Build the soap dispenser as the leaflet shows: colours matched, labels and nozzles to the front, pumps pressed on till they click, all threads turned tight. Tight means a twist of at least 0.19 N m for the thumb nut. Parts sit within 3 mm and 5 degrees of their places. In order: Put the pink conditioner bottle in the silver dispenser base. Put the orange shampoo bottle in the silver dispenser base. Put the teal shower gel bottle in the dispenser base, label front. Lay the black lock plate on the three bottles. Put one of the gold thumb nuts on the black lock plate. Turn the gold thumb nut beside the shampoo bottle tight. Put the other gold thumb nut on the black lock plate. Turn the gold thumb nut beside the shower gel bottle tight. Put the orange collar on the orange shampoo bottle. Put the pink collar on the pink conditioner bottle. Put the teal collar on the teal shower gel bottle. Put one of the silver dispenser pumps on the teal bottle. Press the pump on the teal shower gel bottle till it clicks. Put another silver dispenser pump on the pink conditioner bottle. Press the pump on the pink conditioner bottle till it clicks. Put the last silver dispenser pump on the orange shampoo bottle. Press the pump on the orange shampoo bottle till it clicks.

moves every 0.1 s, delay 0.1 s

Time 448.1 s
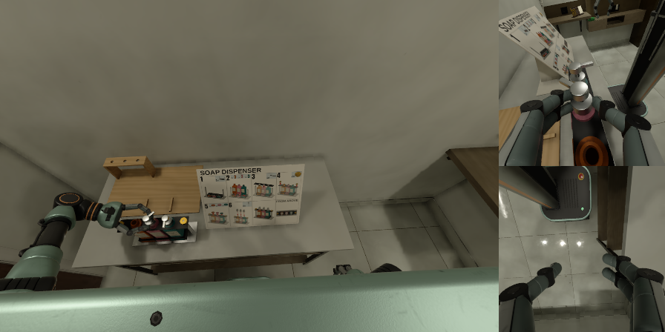C555 R572680254500600500494500600060t500461645i512538646m488538646e601591186 L403674305586551499488517402022t500522645i512485646m488481646e388610243

L501505500
L500504500
L500503499
hold
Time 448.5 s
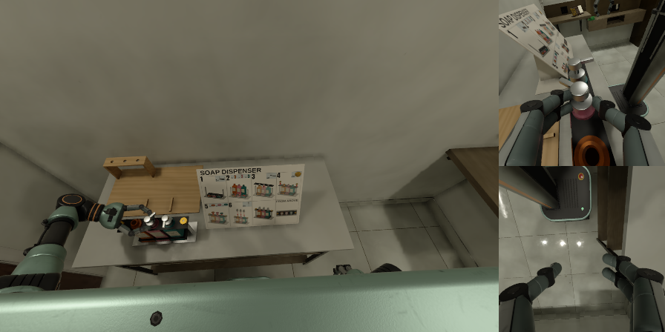C555 R572680254500600500494500600060t500461645i512538646m488538646e601591186 L403676306586551499488517402022t500522645i512485646m488481646e389611245

hold
L500500499t500493498i500504499m500508498
Lt500499500i500501500m500501500
Lt500502500i500498500m500499500
Lt500503500i500497500m500498500
Lt500504500i500496500m500497500
Lt500508500i500487500m500492500
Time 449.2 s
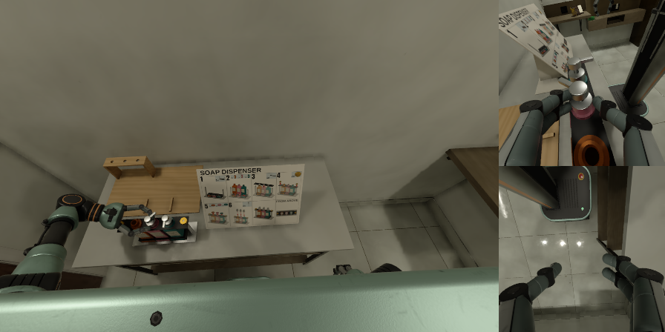C555 R572680254500600500494500600060t500461645i512538646m488538646e601591186 L403676306586551499488517402026t500525646i512484646m488478646e389611245

Li500483500m500491500
Li500483500m500493500
Li500493500
Li500500501
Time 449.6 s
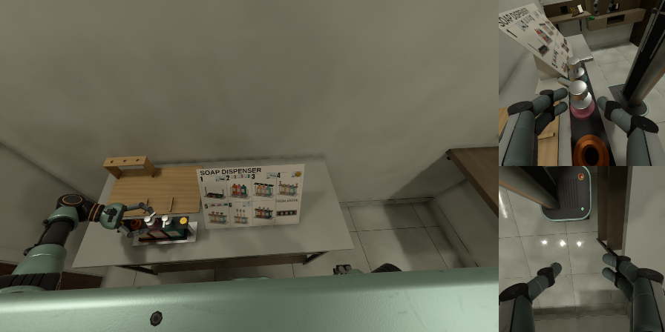C555 R572680254500600500494500600060t500461645i512538646m488538646e601591186 L403676306586551499488517402045t500532646i512469646m488470646e389611245

L499498499t500503499i500500501m500496500
L496495500
L490490500t500502500m500497500
L483484500
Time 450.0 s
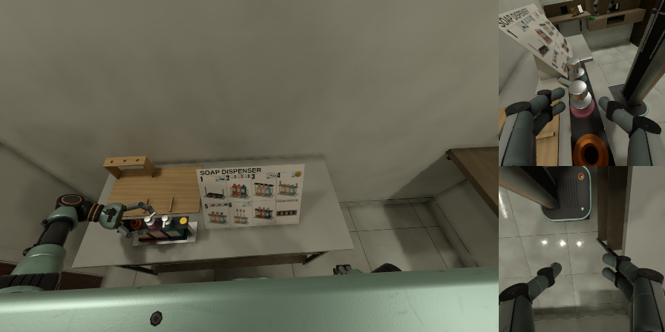C555 R572680254500600500494500600060t500461645i512538646m488538646e601591186 L403676306586551499488517402050t500534645i512467647m488467646e389610245

L478481500
L477480500
L480482500
L486487500
